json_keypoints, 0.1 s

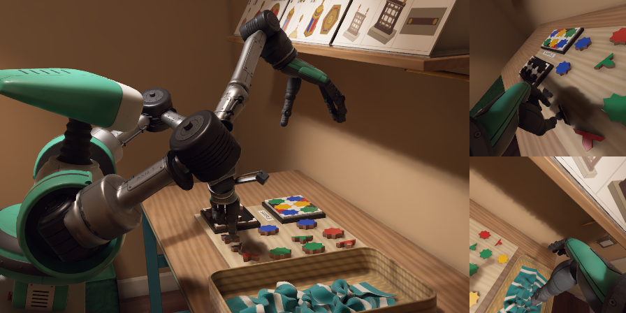R 585 -77 387, 0 0 -100, 100 0 0, 96, tips 15 -12 123, 21 106 124, 4 106 125, -13 107 122, -28 104 102. L 455 190 60, 0 1 -100, -29 -96 -1, 13, tips 15 -27 124, 15 -67 126, 7 -43 74, -10 -40 66, -21 -39 59. Base. Camera 148 -1398 636, 19 95 -23, 98 -21 -6
{"right": {"points": [585.4, -76.9, 507.2, 527.1, -77.0, 387.4, 643.1, -76.9, 387.1], "thumb": [14.9, -12.0, 123.1], "index": [21.1, 105.6, 124.2], "middle": [3.9, 106.3, 125.3], "ring": [-12.6, 106.7, 121.6], "little": [-28.2, 104.4, 102.2]}, "left": {"points": [454.8, 188.9, 179.8, 450.0, 173.9, 59.7, 459.5, 205.8, 59.9], "thumb": [15.2, -26.9, 124.3], "index": [14.8, -67.3, 125.8], "middle": [6.5, -42.9, 73.6], "ring": [-9.7, -39.9, 66.1], "little": [-21.3, -38.9, 59.4]}, "base": [0.0, 0.0, 0.000]}

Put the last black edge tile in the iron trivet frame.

{"right": {"points": [585.3, -76.2, 507.6, 527.0, -76.3, 387.7, 643.0, -76.2, 387.4]}, "left": {"points": [455.4, 180.7, 174.6, 450.9, 164.9, 54.5, 460.8, 196.9, 54.6], "thumb": [15.3, -26.7, 124.3], "index": [14.8, -67.7, 125.8], "middle": [6.4, -43.2, 73.3], "ring": [-9.8, -39.9, 65.8], "little": [-20.9, -39.0, 58.9]}, "base": [0.2, 0.0, 0.000]}
